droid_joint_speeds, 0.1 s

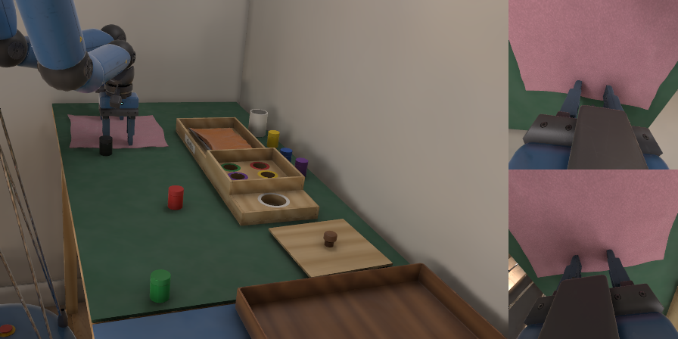R joints -50 22 67 0 -89 -24, 394 155 6, 0 0 -100, 96 -27 0, 50. L joints 20 6 89 0 -95 -126, 450 347 6, 0 0 -100, -96 28 0, 43. Torso joints 699. Base. Camera -139 -1181 563, 54 74 -39, 83 -55 11

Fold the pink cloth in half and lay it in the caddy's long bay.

[0.00, 0.00, 0.00, 0.00, 0.00, 0.00, 0.47, 0.00, 0.00, 0.00, 0.00, 0.00, 0.00, 0.45, 0.000, 0.000, 0.000, 0.00]
